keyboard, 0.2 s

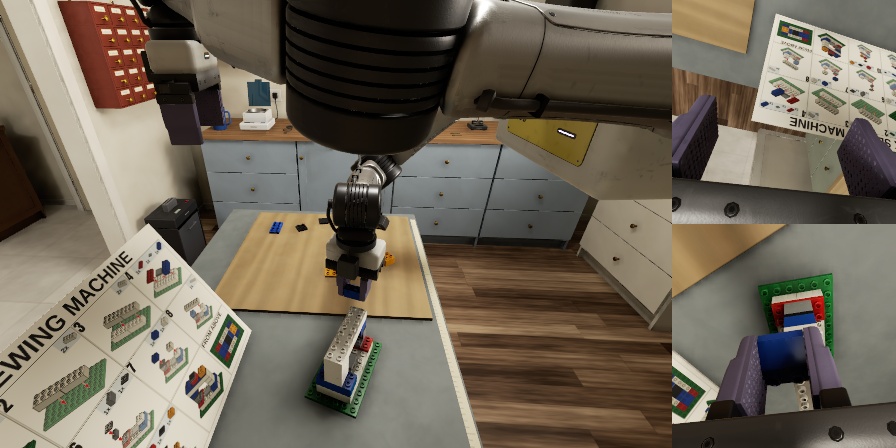R 34 408 467, 0 100 1, 93 0 -38, 31. L -191 107 461, 0 100 0, 3 0 -100, 94. Base. Camera 549, 0 50 87, 100 0 0

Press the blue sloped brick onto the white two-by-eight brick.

R> d2 f6 s20 x30
